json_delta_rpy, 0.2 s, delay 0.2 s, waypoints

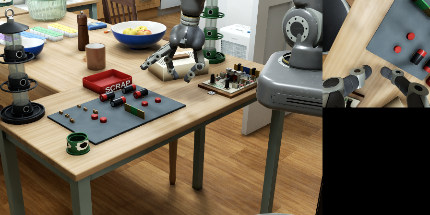R 448 -72 865, 12 0 -99, 99 11 12, 16, tips 0 -21 176, 30 125 157, 0 19 178, -30 125 157. Base. Camera -20 1280 1403, 34 -84 -42, -93 -37 1

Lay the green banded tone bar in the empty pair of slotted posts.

{"arm": {"position": {"x": 51.9, "y": 91.4, "z": -1.5}, "rotation": {"roll": 0.4, "pitch": -0.4, "yaw": 35.2}, "thumb": {"thumb_x": 0.0, "thumb_y": 0.1, "thumb_z": 0.1}, "index": {"index_x": 0.0, "index_y": 0.9, "index_z": -0.8}, "middle": {"middle_x": 0.0, "middle_y": 0.1, "middle_z": -0.1}, "ring": {"ring_x": 0.0, "ring_y": 0.3, "ring_z": 0.2}}, "base": {"forward": -0.1, "left": 0.0, "turn_left": 0.0}}
